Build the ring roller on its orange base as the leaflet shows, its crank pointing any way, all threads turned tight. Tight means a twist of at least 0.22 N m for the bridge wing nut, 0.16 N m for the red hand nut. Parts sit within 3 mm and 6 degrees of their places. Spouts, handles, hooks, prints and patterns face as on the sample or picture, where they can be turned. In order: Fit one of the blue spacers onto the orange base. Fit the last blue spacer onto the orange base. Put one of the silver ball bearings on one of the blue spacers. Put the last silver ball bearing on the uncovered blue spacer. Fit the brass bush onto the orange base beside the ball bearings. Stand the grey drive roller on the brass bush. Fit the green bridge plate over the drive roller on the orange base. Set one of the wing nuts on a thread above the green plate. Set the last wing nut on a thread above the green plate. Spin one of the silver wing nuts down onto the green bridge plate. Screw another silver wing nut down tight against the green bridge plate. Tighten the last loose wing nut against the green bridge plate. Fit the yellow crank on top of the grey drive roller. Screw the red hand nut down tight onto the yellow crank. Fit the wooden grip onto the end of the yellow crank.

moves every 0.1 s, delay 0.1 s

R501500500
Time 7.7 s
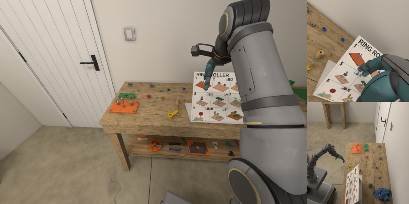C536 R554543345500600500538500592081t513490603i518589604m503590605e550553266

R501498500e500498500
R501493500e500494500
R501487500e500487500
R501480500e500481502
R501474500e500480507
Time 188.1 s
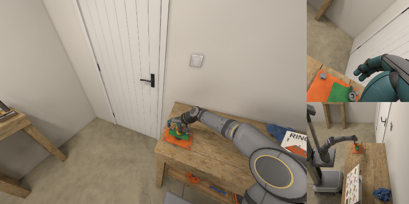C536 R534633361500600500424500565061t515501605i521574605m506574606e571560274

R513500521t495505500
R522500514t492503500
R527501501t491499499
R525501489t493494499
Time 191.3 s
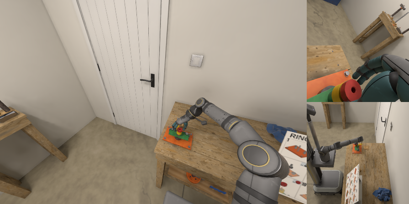C536 R544633359500600500402500483039t513514605i520566605m506565605e579578289

Rt500498500i500496500m500496500
R500499499i500495500m500496500
Rt500507499m500497500
Rt501519496i499493498m500493498
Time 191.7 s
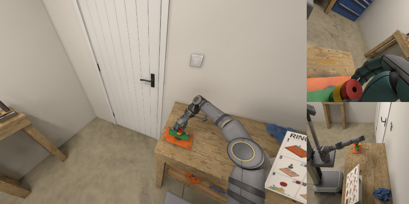C536 R544634359500600500406500467033t513515604i520560605m505560605e577581293

Rt502528492i499488497m499489496
Rt502521494i499491497m499491496
Ri499489497m500490496
Rt502518495i499490498m500491497
Rt501517496i499492498m500493498
Rt501515496
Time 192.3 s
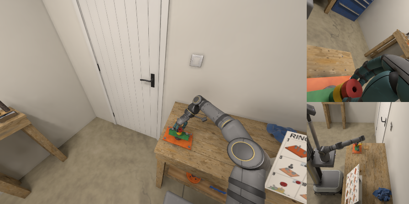C536 R544633359500600500406500467027t513519604i520559605m505558605e577581293

Rt501513497i499494499m500494499
R500499500500502500500t501515497i499493499m500494498
R500499500500513500500t502524493i498489497m500489496
R500499500500526500500t503528490i498486496m500487495
R500499500501535500500t503530489i498485496m500486495
R500499499500537500500
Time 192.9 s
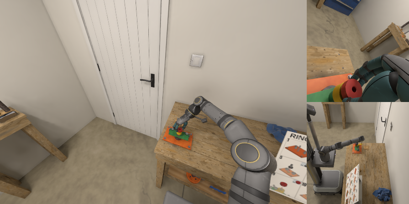C536 R544633359500600500402500481026t512519604i520558605m505557605e579578290

R500499499500538500500t503523493i498489497m499490497
R500500500500538500500
R500500500501538500500t505527491i498488496m499488495
R500500500500538500500t507529490i498487496m499487495
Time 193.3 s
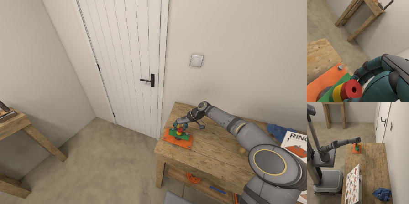C536 R544633359500600500404500529026t510519604i520557605m505557605e579568279

R501499500500538500500t508531489i498486496m499486494
R501499500500536500500t510531489i498487496
R501499501501529500500
R501499501501521500500t513530489
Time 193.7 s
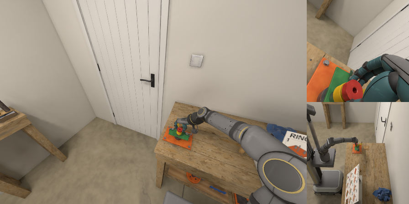C536 R544633359500600500428501570025t506520604i520556605m505558605e573559270

R500500500500492500500
Rt515530489i497486496
hold
hold
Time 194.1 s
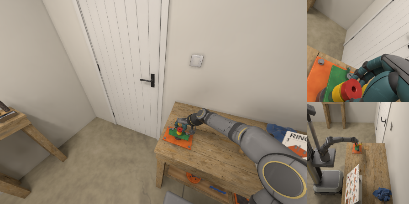C536 R544634359500600500431500573025t509520604i520558605m504556605e572558269

hold
R500499500500500500500
hold
hold
Rt512530488i498484495m500489496
R500500500
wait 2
Ri496483494
Rt509523493i497487496m500492497
R498500498500497500500t503508498i499495499m500497499
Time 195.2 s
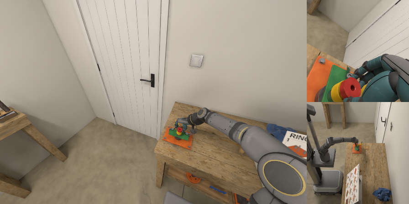C536 R545633359500600500430500571024t512520604i521558605m504555605e572559270

R498498497499494500500t500499500i501500500m500501500
R501489496499496500500t500499500i501501500m500501500
R507479495499501500500t501500500
R524478492500510500500t501500500i500501500m500499500
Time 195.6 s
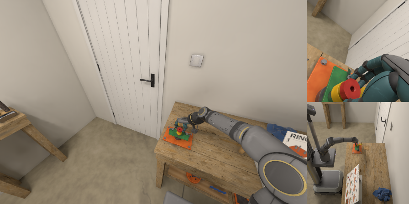C536 R545632358500600500427501569029t511518604i522561606m504559605e573559269

R542485489500518500500t501496500i500504500m500502499
R553496487500524500500t501493500i499506500m501507500
R555503486500526500500t501495500m501507500
R556507486500526500500i499502500m501505500
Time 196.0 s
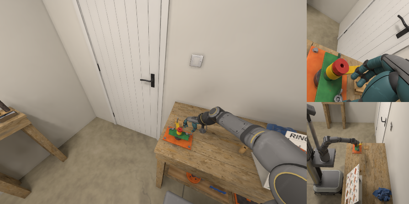C536 R560627355500600500445500584037t512514604i521565606m505562605e570555262

R556508486500526500500
R556508486499526500500i499500500m500501500
R556508486499526500500
R556508487500526500500
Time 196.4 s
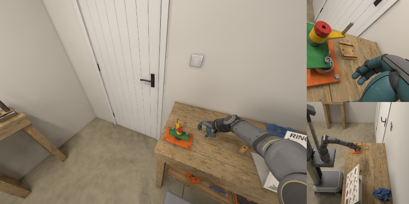C536 R580630350500600499476501597041t513513604i520566606m505565605e568553257

R556509486500526499500
R555508486500526499500
R555508486500526499500
R556508487500526499500
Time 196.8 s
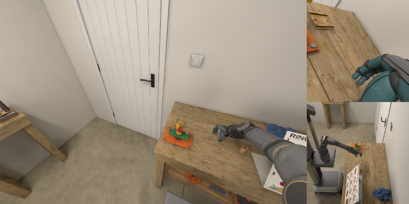C536 R601633345500600499509501600041t513512604i520566606m505565605e568553256

R556509487500526500500
R556509486500526500500
R555508486500526499500
R552508487499525499500
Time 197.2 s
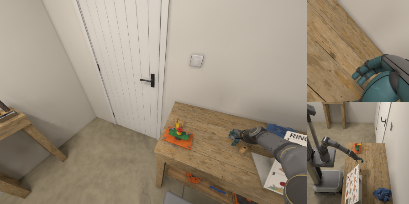C536 R621636340499600500542501591041t513512604i520566606m505565605e572554258

R547507489500522499500
R537506491500518499500
R526504493500512499500
R514502497500507500500
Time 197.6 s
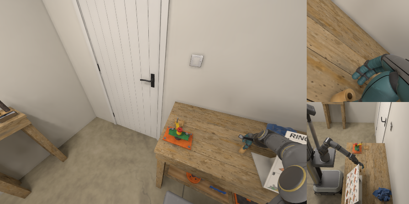C536 R637639336500600500564501577041t513512604i520566606m505565605e575557263

R506500499
hold
hold
R500509500
R501518500
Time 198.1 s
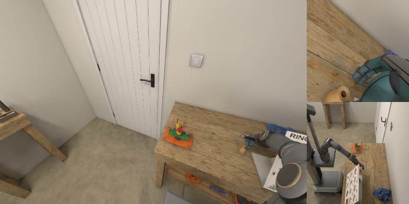C536 R640639336499600500567501574041t513512604i520566606m505565605e576558264

R501524500
R501522500t500503500i500497500m500498500
R501516500t500505500i500494500m500496500
R501510500500500499500t500505500m500496500
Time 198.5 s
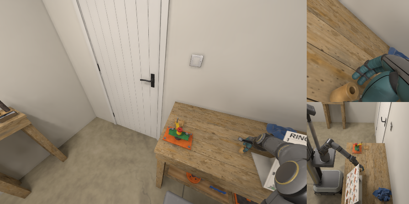C536 R640646336499600500567501574040t513513604i520565606m505565605e578560266

R500505500t500505500i500494500m500496500
Rt500504500i500494500m500496500
Rt500504500i500494500m500496500
Rt500504500i500494500m500496500
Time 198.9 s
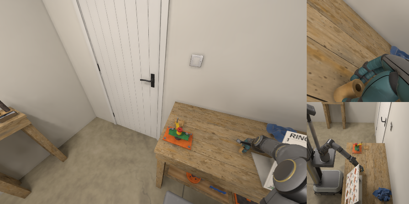C536 R640649336500600500567500574028t513519604i520558606m505560605e579560267

Rt500504500i500494500m500496500
Rt500499500i500499499m500496500
Ri500500499m500496500
Rm500496500
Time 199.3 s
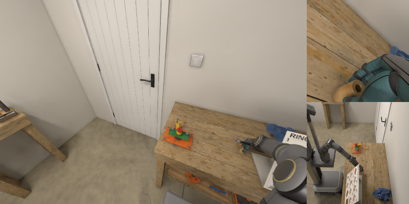C536 R640649336500600500567500574022t512520605i520554606m505555605e579560267

Rm500496500
Rt500503500m501500500
Rt500508498i499497499m500499499
Rt501510498i499496499m500498498
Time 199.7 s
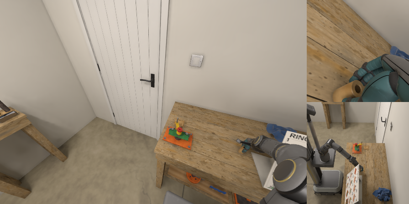C536 R640649336500600500567500574022t513518605i520554605m505552605e579560267

Rt500508498
Rt501508498i499495499m500496498
Rt501509499
hold
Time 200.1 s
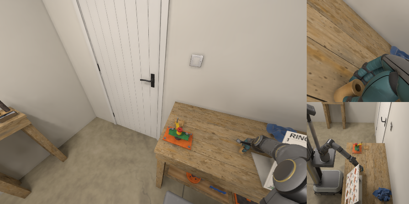C536 R640649336500600500567500574020t513521604i520554605m505553605e579560267

Rt500509498
hold
hold
R496489502500499500500
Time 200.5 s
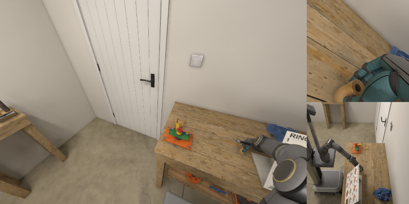C536 R640649336500600500567500574020t512521604i520554605m505553605e579560267

R489478505500497500500
R473473513500493500500
R459476519500489500500
R449480524500487501500
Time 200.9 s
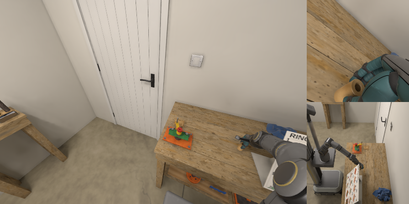C536 R634642339501600500563500578020t512521604i520554605m505553605e575558265

R446482526500486501500
R445483527500486501500
R445484527500485500500
R445484526500485500500
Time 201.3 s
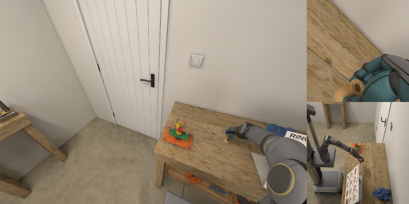C536 R614635348500600500548500587020t512521604i520554605m505553605e569555263

R445484526500485500500
R445483526500486501500
R445483526500486501500
R445483526500486500500t501510498m499495499
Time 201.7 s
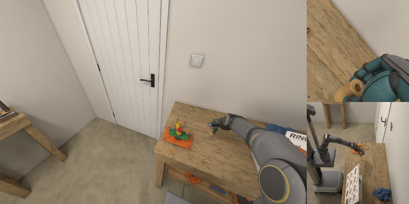C536 R593629357500600500531500595020t512521604i520554605m505553605e564554263

R445484526500485500500
R445484526500485500500
R446483526500485501500i500494498
R446483527500486501500
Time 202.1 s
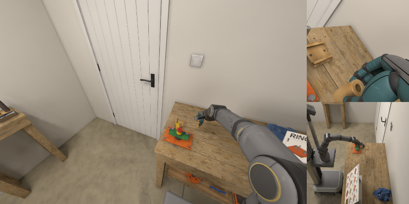C536 R573623367501600499513500599019t513521604i520554605m505552605e561554266

R446484526500486501500
R448486525500487500500
R452487523501487500500t501509498i499496499m500496498
R463491518501490500500
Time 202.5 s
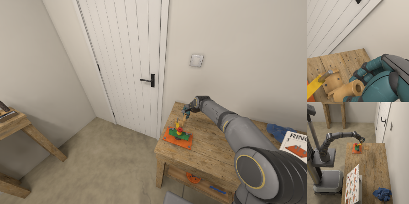C536 R553618376500600499495501600019t513521604i521553605m505552605e559557272

R474495513500493501500
R486498506500496501500t500509498
hold
R500500500
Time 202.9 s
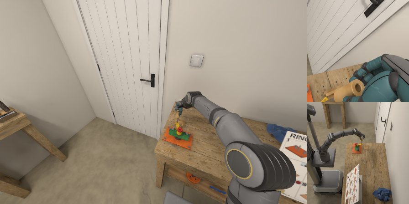C536 R543616380500600499487501599019t513521604i520553605m505552605e558559277

hold
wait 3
R502499500
hold
hold
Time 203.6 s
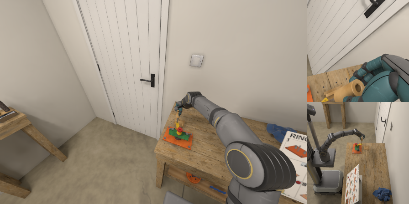C536 R544616380500600499487500599019t512521604i520553605m505552605e558559277

hold
R502500500
R503500501498500501500
R505500503497500502500
R505502503497500502500
R503504501
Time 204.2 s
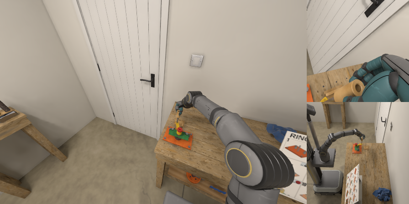C536 R544616381499600498486502599019t512521604i520553605m505552605e559560279

R501505499
R500506499e504501501
R501506500
R501507500
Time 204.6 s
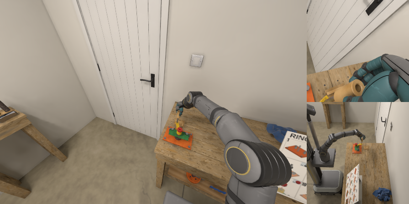C536 R545618381498600496487503599019t512521604i520553605m505552605e560561280

R501505500
R500503499
hold
hold
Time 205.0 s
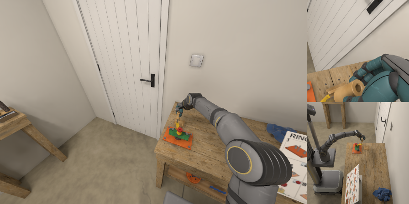C536 R545620381498600496487503599019t512521604i520553605m505552605e561561280

hold
hold
R501508500
R501516499
R501523499
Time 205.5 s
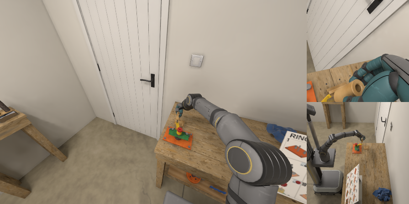C536 R545622381498600496487503599019t512521604i520553605m505552605e561561280

R501523499
R501520499
R501515499t500507499i499497499m501497499
R501508499t500502500i500499500m500499500
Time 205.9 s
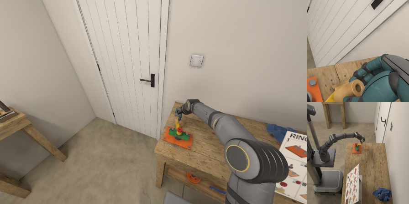C536 R545630381498600496486503599019t512521604i520553605m505552605e561562281

R501503500t500499500i500501500m500501500
Rt500499500i500501500m499501500
Rt500498500i500502500m500502500
Rt500498500i500503500m500503500
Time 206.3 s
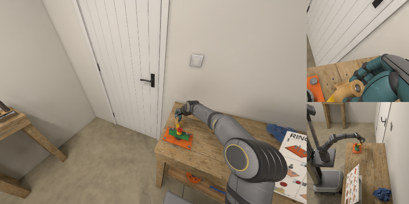C536 R545632381498600496486503599023t512519605i520555605m504554605e561563282

Rt500495500i500507500m500507500
Rt500495500i500508500m500509500
hold
Rm501504500
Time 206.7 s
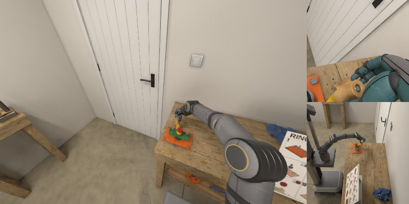C536 R545631381498600496487503599035t512515605i520562605m505562605e561563282

Ri500502500
hold
Rt501500500
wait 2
R501486499
R501472497
R502458491
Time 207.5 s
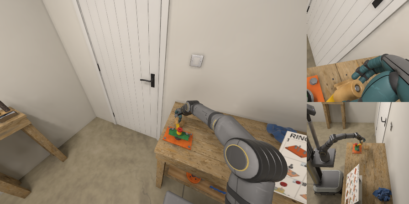C536 R545630380498600496487503599038t513514605i520565605m505564605e561563281

R502455485
R502460484
R502471486
R502485492
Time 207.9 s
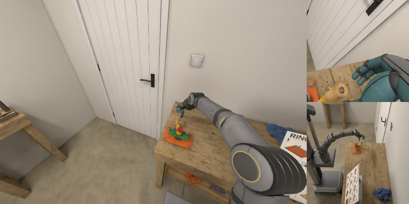C536 R545615376498600497487503599038t513514605i520565605m505564605e560558275

hold
hold
hold
hold
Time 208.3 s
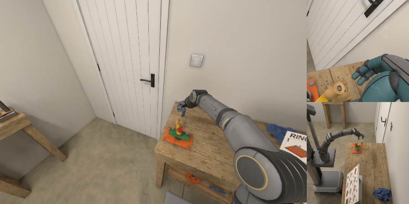C536 R546611374498600496487503599038t513514605i520565605m505564605e560557273

hold
hold
hold
hold
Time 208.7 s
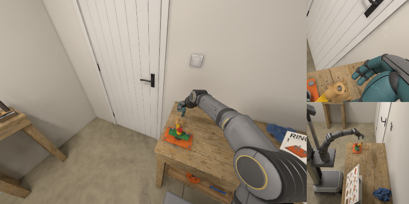C536 R546611374498600496487503599038t513514605i520565605m505564605e560557273

hold
hold
hold
hold
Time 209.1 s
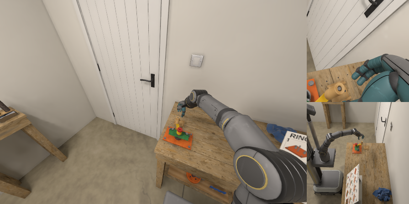C536 R546612374498600496487503599038t513514605i520565605m505564605e560557273

done
